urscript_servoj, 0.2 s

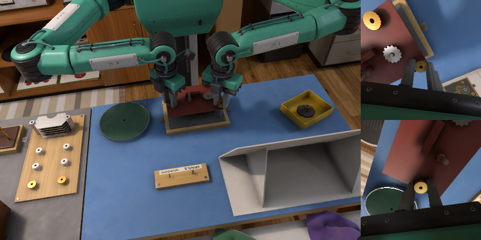R joints 87 32 -87 119 88 -93 136, 466 -80 98, 0 -1 -100, 76 65 0, 24. L joints 92 32 -92 113 91 -89 -137, 503 81 99, 0 1 -100, 62 79 1, 22. Torso joints 589. Base. Camera 1145 -76 784, -65 2 -76, 11 99 -7
servoj([1.5202, 0.5618, -1.5182, 2.0743, 1.5413, -1.6204, 2.3784]) # right
rq_move(200) # right
servoj([1.6022, 0.5512, -1.6056, 1.9695, 1.5799, -1.5490, -2.3893]) # left
rq_move(203) # left
set_torso([0.589])
set_base([0.000, 0.000, 0.0000])

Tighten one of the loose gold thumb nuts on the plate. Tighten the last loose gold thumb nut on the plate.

servoj([1.5203, 0.5623, -1.5195, 2.0780, 1.5399, -1.6188, 2.0652]) # right
rq_move(165) # right
servoj([1.5959, 0.5511, -1.5994, 1.9676, 1.5806, -1.5545, -2.5787]) # left
rq_move(255) # left
set_base([0.000, 0.000, 0.0001])
